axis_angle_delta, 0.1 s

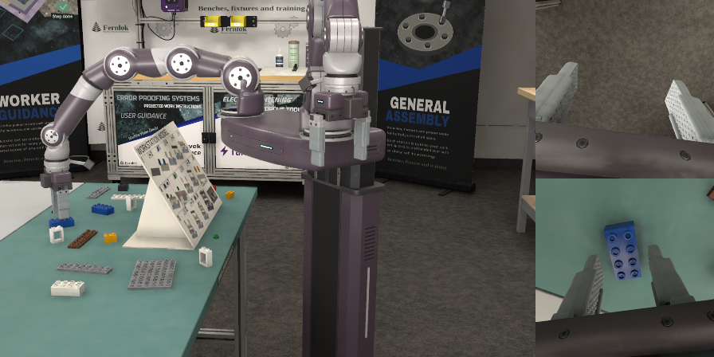R 497 -459 804, 0 0 -100, 3 100 0, 48. L 219 418 1089, 0 0 -100, -100 2 0, 94. Base. Camera 1032 1365 1360, -55 -80 -25, -83 56 0

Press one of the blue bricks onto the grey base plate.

right position: 0.0 0.0 -1.9; rotation: -0.20 -0.24 -0.95 0.4
left position: 0.0 0.0 0.0; rotation: -0.79 -0.61 0.01 0.1
base: 0.0 0.0 0.0
